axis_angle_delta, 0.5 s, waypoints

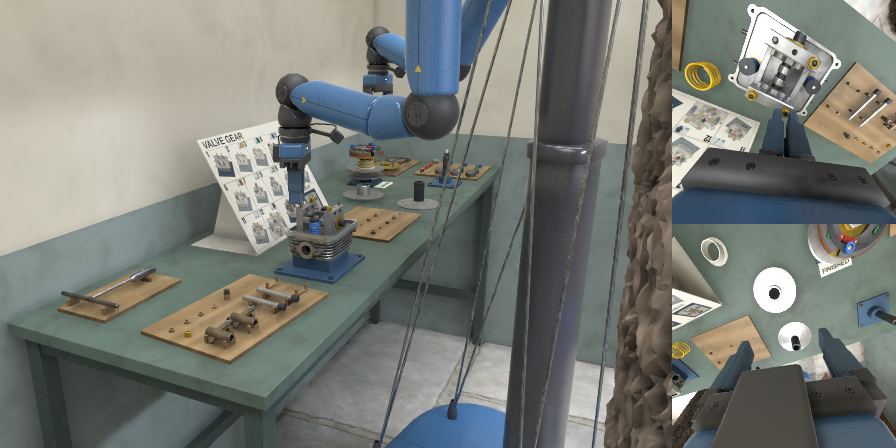R 562 -394 264, 0 0 -100, 0 -100 0, 94. L 375 210 161, 0 0 -100, -48 88 0, 9. Base. Camera -435 1143 484, 58 -76 -30, -80 -60 0

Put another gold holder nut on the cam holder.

right position: 0.0 0.0 0.0
left position: -0.1 -1.0 -0.1; rotation: 0.00 0.00 -1.00 63.5; gripper: 0.0
base: 0.0 0.0 0.0
